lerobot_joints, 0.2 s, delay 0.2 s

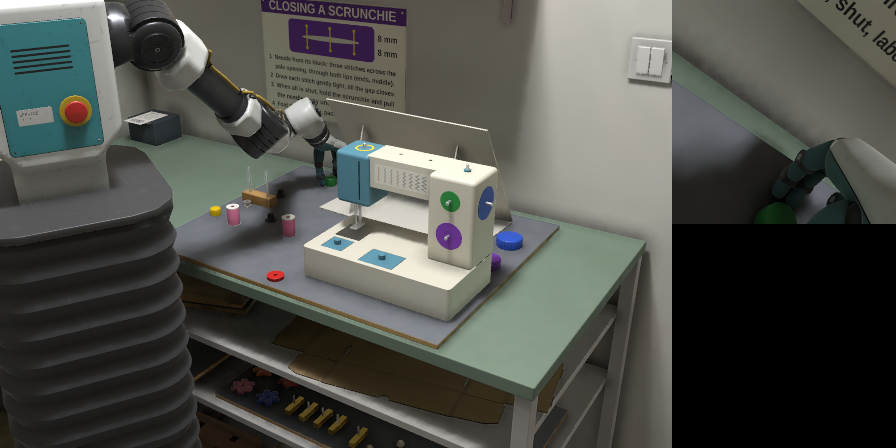R joints 19 41 48 10 -49 52, 410 -686 832, -1 0 -100, 43 -90 0, 43, tips 15 18 124, 23 76 125, 6 76 125, -10 40 66, -21 39 59. Torso joints 431. Base. Camera -1299 75 1570, 83 -37 -42, -42 -91 -2
{"j1.pos": 19.1, "j2.pos": 40.5, "j3.pos": 48.0, "j4.pos": 9.7, "j5.pos": -49.4, "j6.pos": 51.6, "grip.pos": 44, "thumb_x.pos": 15.2, "thumb_y.pos": 18.2, "thumb_z.pos": 124.3, "index_x.pos": 23.3, "index_y.pos": 75.9, "index_z.pos": 125.3, "middle_x.pos": 6.2, "middle_y.pos": 75.7, "middle_z.pos": 124.9, "ring_x.pos": -9.8, "ring_y.pos": 39.9, "ring_z.pos": 65.8, "little_x.pos": -20.9, "little_y.pos": 39.2, "little_z.pos": 59.1, "t1.pos": 431.1, "forward.pos": 0.0, "left.pos": 0.0, "turn_left.pos": 0.0}

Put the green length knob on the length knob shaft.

{"j1.pos": 19.0, "j2.pos": 40.6, "j3.pos": 48.1, "j4.pos": 9.7, "j5.pos": -49.5, "j6.pos": 51.7, "grip.pos": 33, "thumb_x.pos": 15.3, "thumb_y.pos": 23.2, "thumb_z.pos": 124.3, "index_x.pos": 23.3, "index_y.pos": 70.0, "index_z.pos": 125.3, "middle_x.pos": 6.2, "middle_y.pos": 71.7, "middle_z.pos": 124.9, "ring_x.pos": -9.9, "ring_y.pos": 39.8, "ring_z.pos": 66.3, "little_x.pos": -21.0, "little_y.pos": 39.1, "little_z.pos": 58.9, "t1.pos": 431.1, "forward.pos": 0.1, "left.pos": 0.0, "turn_left.pos": 0.0}
